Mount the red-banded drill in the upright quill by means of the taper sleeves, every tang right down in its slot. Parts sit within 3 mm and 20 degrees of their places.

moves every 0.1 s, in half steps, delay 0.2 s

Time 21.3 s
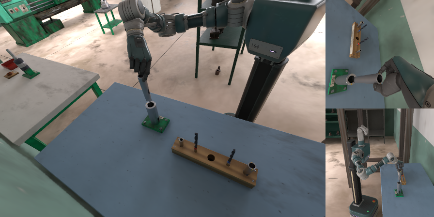C548 R465588372470594486542499409014t515527624i515568625m507545562r490543555l478542550e494579466

R505514502499500498500
R507518501
R507520501
R504516500498500501500
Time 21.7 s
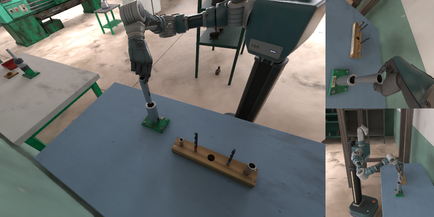C548 R465592372471595485542499409014t515527624i515568625m507545562r490543555l478542550e494581467

R504514500
R504508500
R504504500
hold
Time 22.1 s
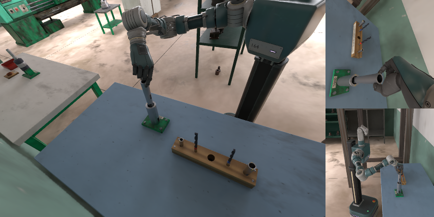C548 R466596372471594485542498409014t515527624i515568625m507545562r490543555l478542550e495583469

hold
hold
R502506499
R502516499
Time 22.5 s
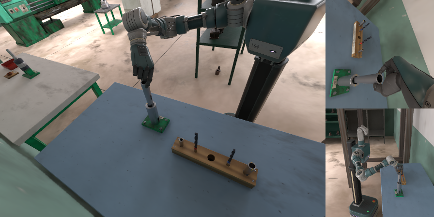C548 R466596372471594485542498409014t515527624i515568625m507545562r490543555l478542550e495583469

R502522499e503508505
R502522499e503504512
R503528501
R504532500
